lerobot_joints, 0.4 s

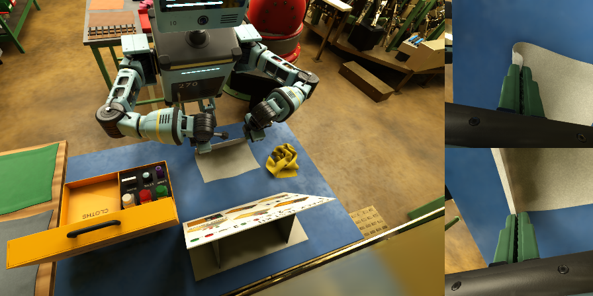R joints 116 24 -84 95 -75 101 -17, 449 -82 80, -31 0 -95, 95 0 -31, 2. L joints 115 33 -83 100 106 -103 -20, 444 139 81, -32 0 -95, 95 1 -32, 2. Torso joints 381. Base. Camera 991 -206 812, -56 23 -80, 31 95 6
{"right_j1.pos": 116.3, "right_j2.pos": 24.1, "right_j3.pos": -84.0, "right_j4.pos": 95.2, "right_j5.pos": -74.7, "right_j6.pos": 100.7, "right_j7.pos": -16.9, "right_grip.pos": 2, "left_j1.pos": 115.3, "left_j2.pos": 33.0, "left_j3.pos": -82.6, "left_j4.pos": 100.1, "left_j5.pos": 105.5, "left_j6.pos": -102.9, "left_j7.pos": -19.6, "left_grip.pos": 2, "t1.pos": 381.3, "forward.pos": 0.0, "left.pos": 0.0, "turn_left.pos": 0.0}

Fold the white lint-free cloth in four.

{"right_j1.pos": 117.2, "right_j2.pos": 19.4, "right_j3.pos": -88.4, "right_j4.pos": 80.9, "right_j5.pos": -69.9, "right_j6.pos": 102.4, "right_j7.pos": -26.1, "right_grip.pos": 0, "left_j1.pos": 116.7, "left_j2.pos": 28.7, "left_j3.pos": -87.5, "left_j4.pos": 86.6, "left_j5.pos": 110.0, "left_j6.pos": -104.5, "left_j7.pos": -28.4, "left_grip.pos": 1, "t1.pos": 382.6, "forward.pos": 0.0, "left.pos": 0.0, "turn_left.pos": 0.0}
